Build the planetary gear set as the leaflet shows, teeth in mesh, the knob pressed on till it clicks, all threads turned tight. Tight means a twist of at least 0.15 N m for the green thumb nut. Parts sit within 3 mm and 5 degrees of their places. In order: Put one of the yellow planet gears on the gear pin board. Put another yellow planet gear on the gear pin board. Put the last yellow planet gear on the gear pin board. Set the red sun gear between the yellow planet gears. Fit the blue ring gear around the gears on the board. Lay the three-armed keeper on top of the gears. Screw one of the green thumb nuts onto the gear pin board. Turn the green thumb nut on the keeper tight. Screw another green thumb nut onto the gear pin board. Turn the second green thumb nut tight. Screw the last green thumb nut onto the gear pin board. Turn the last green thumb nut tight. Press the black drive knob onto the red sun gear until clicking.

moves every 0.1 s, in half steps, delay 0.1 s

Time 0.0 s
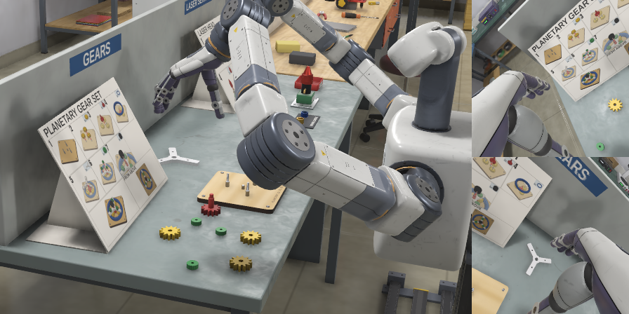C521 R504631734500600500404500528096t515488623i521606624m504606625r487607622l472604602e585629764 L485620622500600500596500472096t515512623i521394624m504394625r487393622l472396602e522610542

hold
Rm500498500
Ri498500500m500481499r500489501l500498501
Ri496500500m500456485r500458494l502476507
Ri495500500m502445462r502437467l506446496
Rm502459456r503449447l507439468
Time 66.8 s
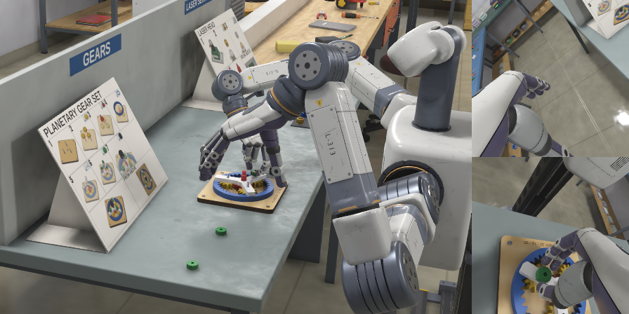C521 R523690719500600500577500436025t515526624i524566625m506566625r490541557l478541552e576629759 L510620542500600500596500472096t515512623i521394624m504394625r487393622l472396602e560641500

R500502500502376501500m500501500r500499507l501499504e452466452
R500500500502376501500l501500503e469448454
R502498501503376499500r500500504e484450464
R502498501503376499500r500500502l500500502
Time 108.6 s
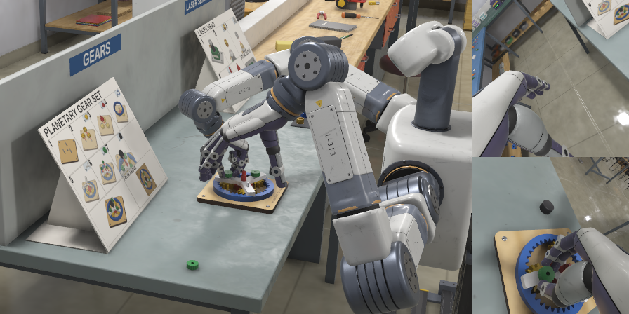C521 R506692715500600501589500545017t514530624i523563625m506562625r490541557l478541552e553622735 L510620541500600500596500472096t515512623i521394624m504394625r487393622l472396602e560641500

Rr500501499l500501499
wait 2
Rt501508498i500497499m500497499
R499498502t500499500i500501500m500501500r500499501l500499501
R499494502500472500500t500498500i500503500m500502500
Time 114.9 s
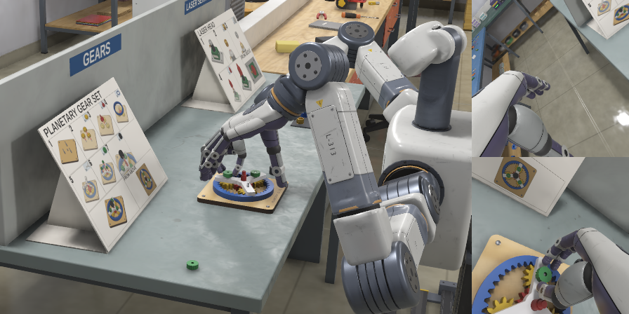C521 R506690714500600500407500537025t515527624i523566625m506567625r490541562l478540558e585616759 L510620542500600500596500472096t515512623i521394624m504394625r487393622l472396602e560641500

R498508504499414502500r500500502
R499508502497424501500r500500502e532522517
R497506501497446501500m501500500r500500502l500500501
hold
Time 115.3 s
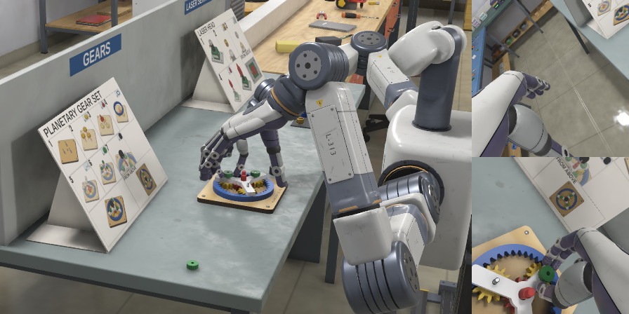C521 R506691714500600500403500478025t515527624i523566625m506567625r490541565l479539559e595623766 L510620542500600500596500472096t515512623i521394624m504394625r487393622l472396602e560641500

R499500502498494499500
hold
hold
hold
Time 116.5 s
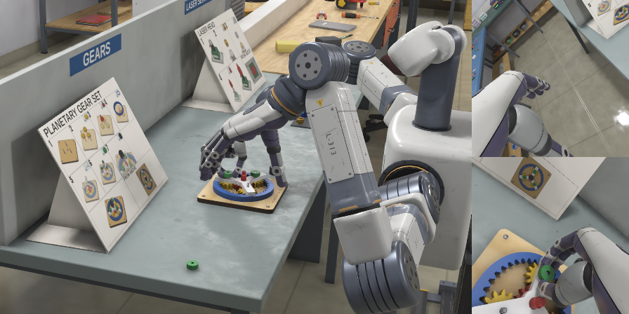C521 R506692715500600499409500541018t515530624i524564625m506562625r490541564l479539558e588629765 L510620542500600500596500472096t515512623i521394624m504394625r487393622l472396602e560641500

R498498499503620499500i499492498r500500497l501500497e396472430
R498500499503620499500t502516495i499493498
R500500500501622498500r500500497l500500498e416470422
R500500500501620498500l500500498e431456418
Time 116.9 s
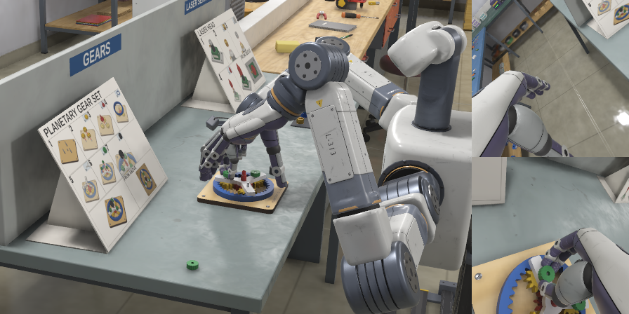C521 R506692715499600500471500596017t514530624i524562625m506562625r490540560l479539555e569625753 L510620542500600500596500472096t515512623i521394624m504394625r487393622l472396602e560641500

R499498502501620498500r500501497l500500498e441454416
R499498502501620498500e453480435
R499498502501622498500l500501499
R499500502498622499500
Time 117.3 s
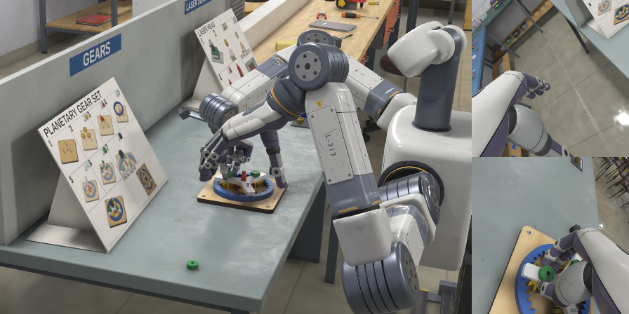C521 R506692714499600501554500584017t514530624i524562625m506562625r490541557l479539553e557618738 L510620541500600500596500472096t515512623i521394624m504394625r487393622l472396602e560641500

R499500502498602499500r499501499l500501499
R499498502498558499500
hold
R502498501500504500500r500501499l500501499
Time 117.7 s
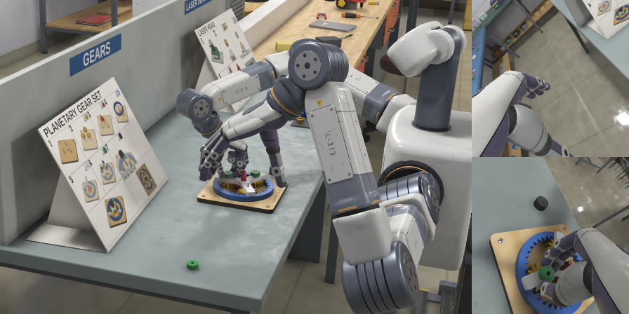C521 R506692715500600500591500541017t514530624i524562625m506562625r490542557l478540552e552624736 L510620542500600500596500472096t515512623i521394624m504394625r487393622l472396602e560641500

hold
hold
Rt503514496i499494498m500494498
R499496502498492499500t501506498i499498499m500498499
R499492502498452499500t500499500i500501500m500501500e506478496
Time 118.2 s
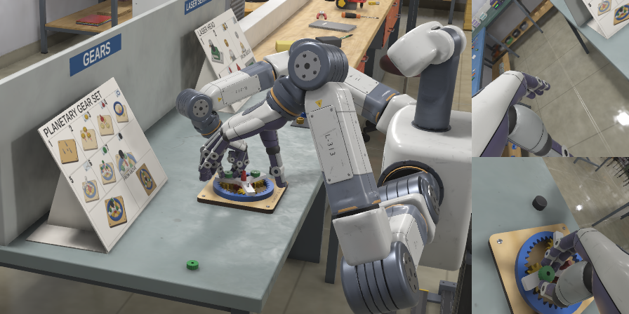C521 R506692714500600501591500540017t514530624i524562625m506562625r490543556l478541551e552624736 L510620541500600500596500472096t515512623i521394624m504394625r487393622l472396602e560641500

R502488501499408502500t500497500i500503500m500503500
R503488499499384502500
R503492499500380500500
R500496500500382500500m500502500r500499501l500499501e543472534
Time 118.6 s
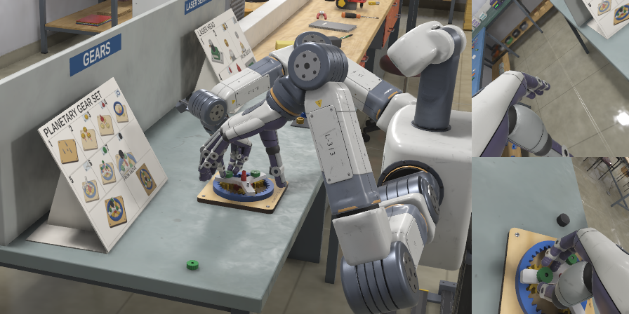C521 R506691715500600500566500575022t514527624i524564625m506564625r490543556l478541551e556618737 L510620542500600500596500472096t515512623i521394624m504394625r487393622l472396602e560641500

R497500501500382500500r500499504l500499503
R500500500500380500500t501500500i500501500r500499504
R502500501500382500500r500497504l501498504
R502500501500380500500r500499505l501499505e589510569
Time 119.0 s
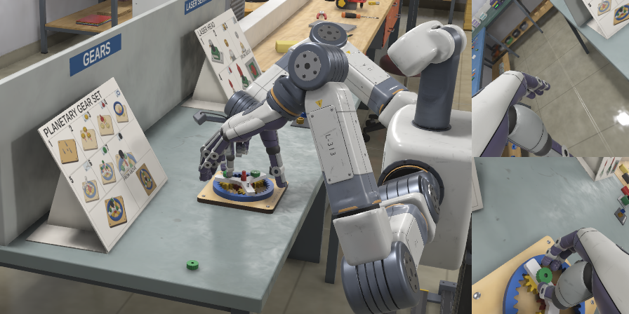C521 R505690715500600500476500597024t514527624i524566625m506567625r490541559l478540553e566615746 L510620541500600500596500472096t515512623i521394624m504394625r487393622l472396602e560641500

R502500501499380502500
R500502500499386502500r500501503
R499506502499390502500r500500502l500500502e585538554
R499508502498402499500r500500502
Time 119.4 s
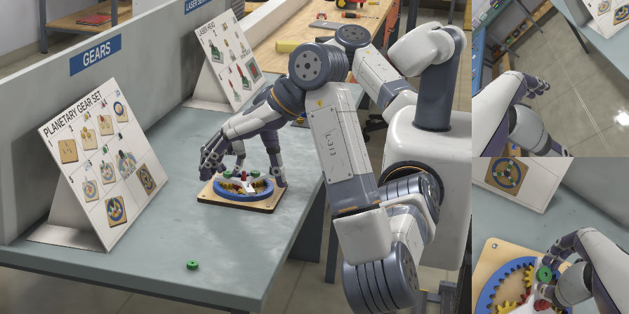C521 R506690714500600500411500546024t515527624i524566625m506567625r490540564l479539558e585619760 L510620542500600500596500472096t515512623i521394624m504394625r487393622l472396602e560641500

R499508502497416501500
R499508502497422501500
R498506504497446501500
R498502504497476501500
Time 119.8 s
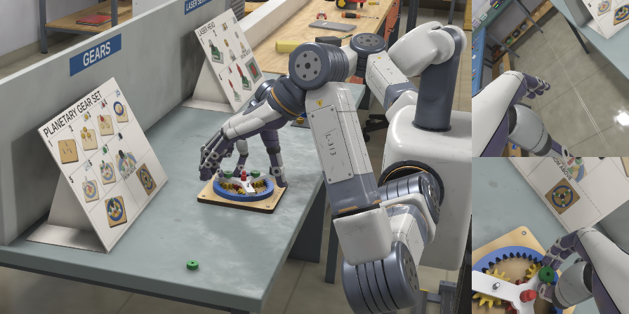C521 R506691714500600501402500483024t515527624i524566625m506567625r490540566l478539559e595625766 L510620542500600500596500472096t515512623i521394624m504394625r487393622l472396602e560641500

hold
hold
hold
R499502502500504500500t500504500i500497500m501495500
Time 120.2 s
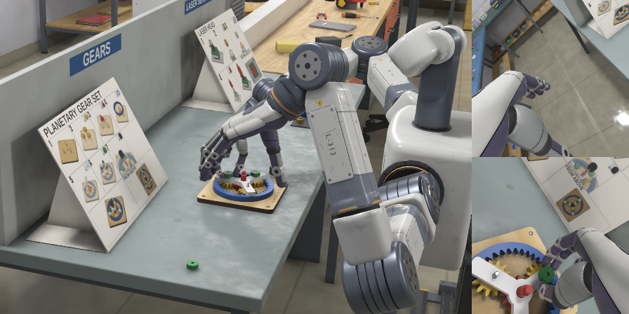C521 R506692714499600500404499472024t515527624i524566625m506567625r490540566l478539560e596626767 L510620542500600500596500472096t515512623i521394624m504394625r487393622l472396602e560641500

R499502502500512500500
R500502500501538498500t500501500m500495500e489506499
R500500500501564498500t500498501i500497501m499500500e478524500
R498500499500582500500t501504499i499499500m500497499
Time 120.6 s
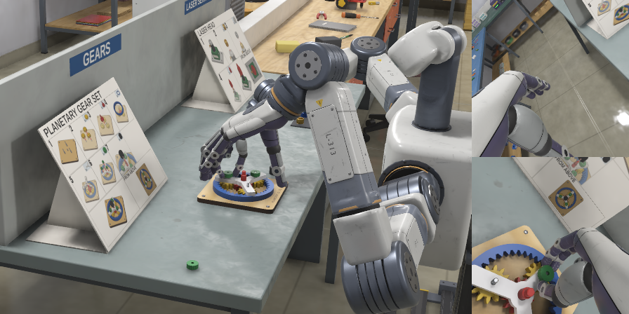C521 R506692715500600500401500490020t514528624i524564625m506563626r490540566l478539560e596627767 L510620542500600500596500472096t515512623i521394624m504394625r487393622l472396602e560641500

R498500499500596500500t501511497i499496498m500494497r500500498l501500498
R498500499500608500500t502518494i499494497m500491496r500500497
R499500497502616501500t503517495m499493497l501501497
R498498499502618501500i499493498r500500497
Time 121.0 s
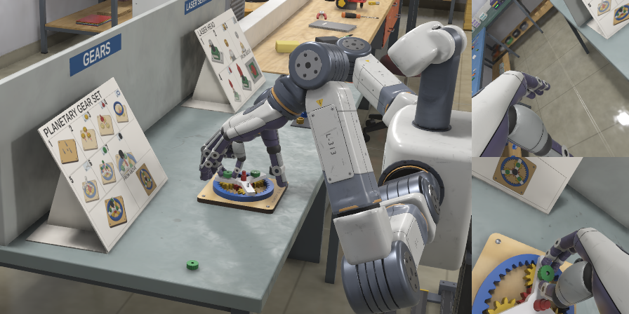C521 R506692715500600499412500548017t514530624i524563625m506562625r490540564l479539558e584627763 L510620542500600500596500472096t515512623i521394624m504394625r487393622l472396602e560641500

R496498498501620498500m500493498r500500497l501500498e406482433
R496498498501622498500l500500498e412480424
R498498499501622498500m500494498r500500497l500500498e425464417
R497498501501620498500e440466422
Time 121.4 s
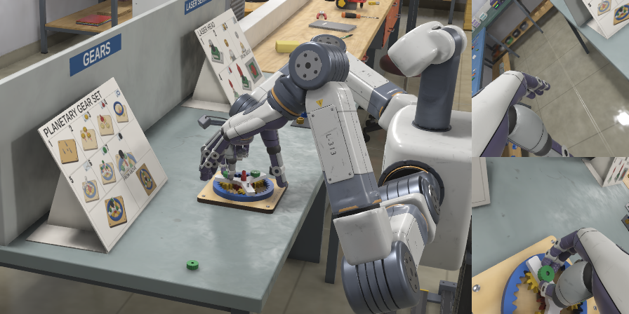C521 R506692715500600500488500599017t513530624i524563624m506561625r490540561l479540555e565623750 L510620542500600500596500472096t515512623i521394624m504394625r487393622l472396602e560641500

R497498501500620500500r500501497l500501498e451482436
R497498501500620500500
R496498503500622500500
R496498503498612499500t505516495r500501498l500501498
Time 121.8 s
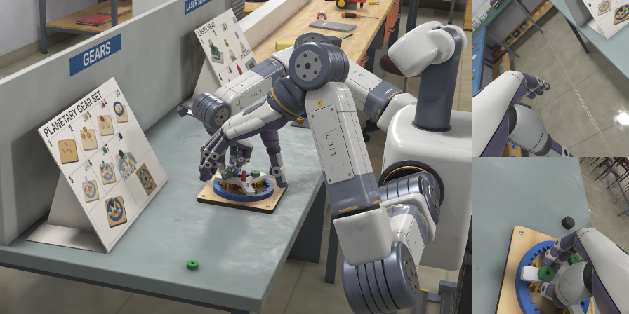C521 R506692714500600501567500574017t513530624i524563625m506561625r490541558l479541553e555620737 L510620541500600500596500472096t515512623i521394624m504394625r487393622l472396602e560641500

R498498504498570499500
R498498504498528499500
Rm500493497r499502499
hold
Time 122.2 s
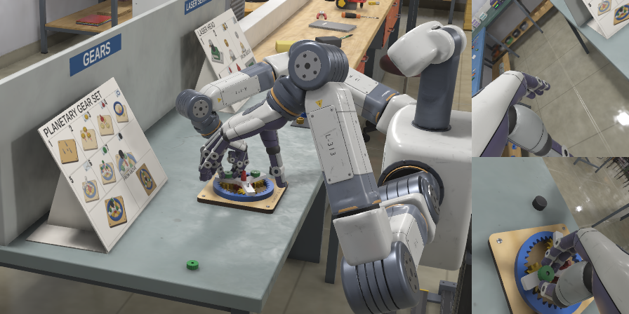C521 R506692714501600501591499541017t513530624i524563625m506561625r490542556l478542551e552624736 L510620541500600500596500472096t515512623i521394624m504394625r487393622l472396602e560641500

R498498504499500502500t505515496
Rt502507498i499497499m500497498r500499500
R498496504t500499500i500501500m500501500
R498494504499470502500t500498500i500503500m500502500e505474494
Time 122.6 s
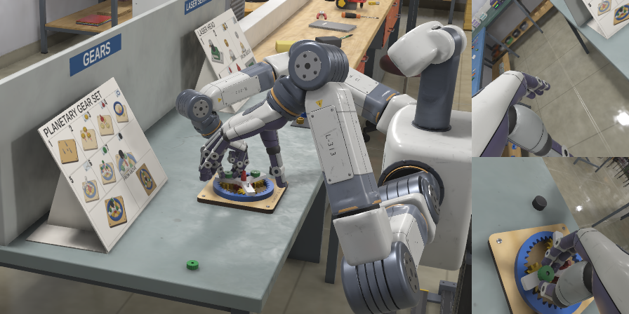C521 R506692714501600501591499541018t513529624i523563625m506561625r490543556l478542551e552624736 L510620541500600500596500472096t515512623i521394624m504394625r487393622l472396602e560641500

R498490504497424501500t500498500m500502500e514448489
R500488500498392499500e523446498
R501490498500380500500i500499500e533458514
R500494500500380500500e543468532
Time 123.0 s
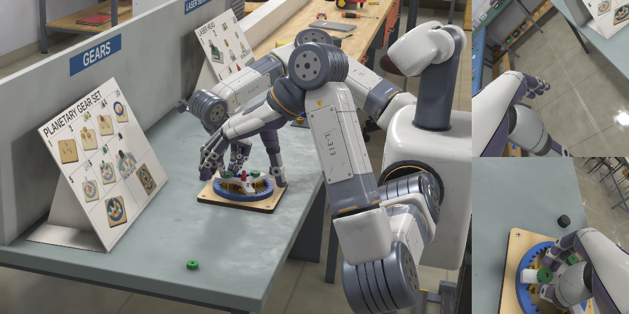C521 R506690715500600500564500577023t513527624i524566625m506564625r490542556l478542551e555617735 L510620542500600500596500472096t515512623i521394624m504394625r487393622l472396602e560641500

R499498502500382500500e552486549
R500500500500382500500t501500500i500501500m500503500r500499504l500499501
R502502501500380500500l501498505
R500498500500380500500t502500500i500502500r500499507l500499504
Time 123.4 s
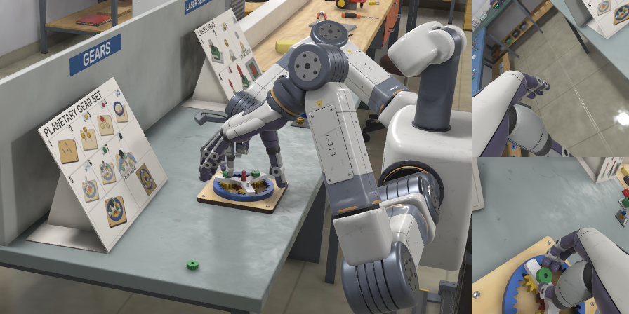C521 R505690715500600500473500596023t513527624i524565625m506565625r490541558l478541552e565613744 L510620542500600500596500472096t515512623i521394624m504394625r487393622l472396602e560641500

R502500501500382500500i500501501r500499505l500499503
R502502501497384501500i500501501r500499504l500500502e597530571
R502504501497388501500r500500502
R499506502499396502500r500500502l501500502
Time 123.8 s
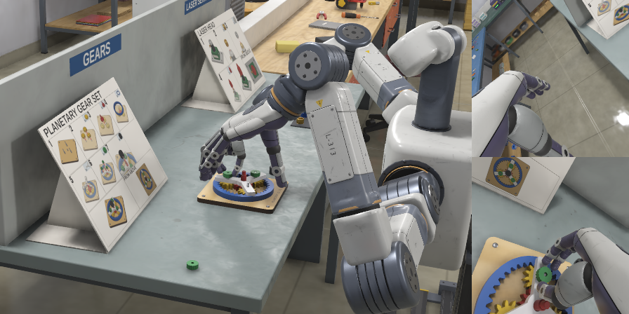C521 R506690714500600500410500544024t515527624i524567625m506567625r490540564l478540556e583617758 L510620542500600500596500472096t515512623i521394624m504394625r487393622l472396602e560641500

R499508502499408502500r500500502
R498508504497420501500l500500502
R496506503497436501500e523514511
R496504503497466501500
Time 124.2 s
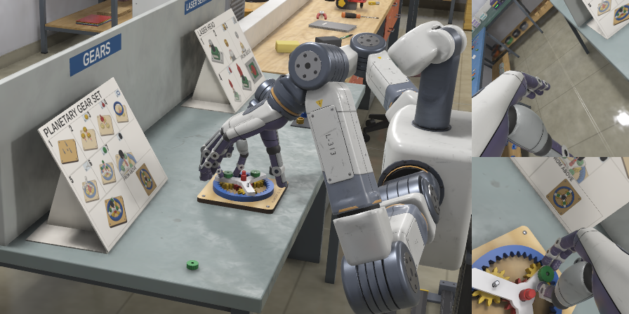C521 R506691714500600500402500482024t515527624i524567626m506567625r490540566l478540558e595624766 L510620542500600500596500472096t515512623i521394624m504394625r487393622l472396602e560641500

hold
Rl501499501
R500500500500500500500
hold
Rt500502501i500496500m501497501
R500500500498504499500t500503501i500494500m501496501
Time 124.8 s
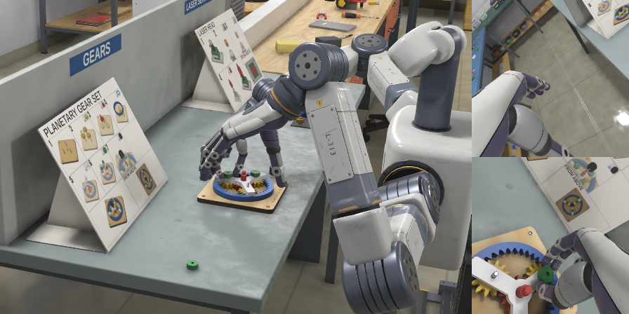C521 R505692715499600500404499472025t515527624i524567626m506567625r490540566l479539560e596625767 L510620542500600500596500472096t515512623i521394624m504394625r487393622l472396602e560641500

R500500500498508499500t500504500i500494500m500495500e500512504
R501502498501532498500t500500499i500494500m500494500e493522505
R500502500501560498500t500502499i500498499m500498499e479526501
R500502500500580500500t501508498i499496498m500496498r500500499l500500499
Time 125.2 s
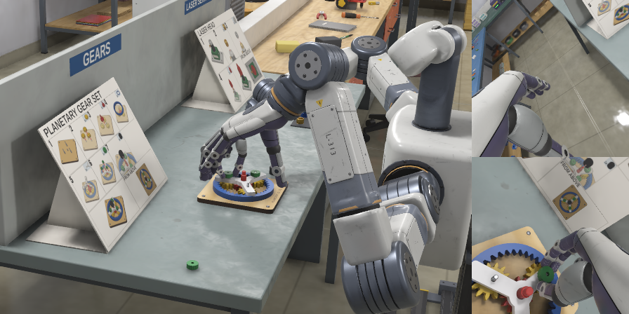C521 R506692715500600499403499477019t515528625i524563626m506563626r490540566l479539560e596627767 L510620542500600500596500472096t515512623i521394624m504394625r487393622l472396602e560641500

R502502501500594500500t502515497i499494498m499494497r500500497l500500498
R502500501502604501500t502520495i498491497m499491496l501500497
R500500500501614498500t502518495i498490497r500500497
R497500501501618498500r500500497l501501497
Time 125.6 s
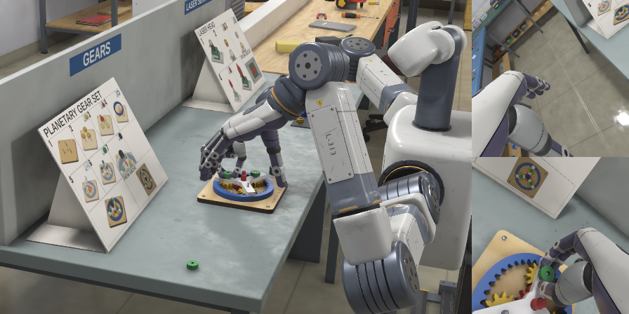C521 R506692715500600499410500544017t515531624i524562626m506562626r490540564l479539558e585626763 L510620542500600500596500472096t515512623i521394624m504394625r487393622l472396602e560641500

R499500502501620498500r500500497e403480429
R500500500502620501500r500500497l500500498
R500500500501620498500r500500497l500500498e425480426
R500500500501620498500e437466423
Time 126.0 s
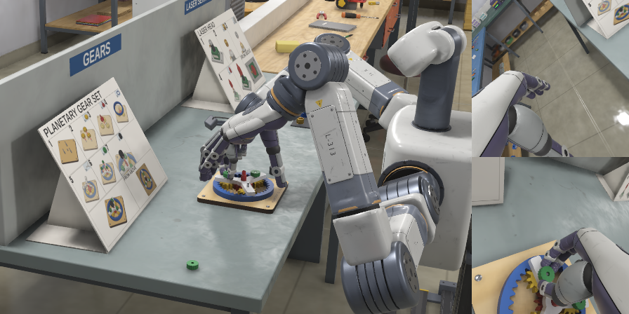C521 R506692715499600500474500596016t515530624i524561626m506562625r490540561l479540555e566623750 L510620541500600500596500472096t515512623i521394624m504394625r487393622l472396602e560641500

R500500500501622498500r500501498l500501498e449474431
R500500500500622500500e460498450
R499500502500620500500
R500500500500614500500r500501498l500501499
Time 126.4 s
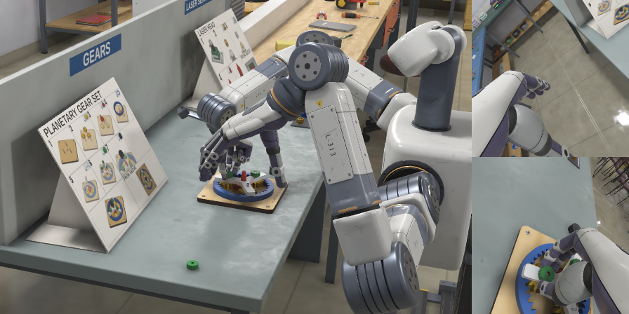C521 R506692715500600500556500583016t515530624i524561626m506562625r490540558l479540552e555619737 L510620541500600500596500472096t515512623i521394624m504394625r487393622l472396602e560641500

R500500500500576500500
R500500500500532500500
Rt502515495i499492497m500493497r499502499l500501499
Rt502512497i499493498m500494498
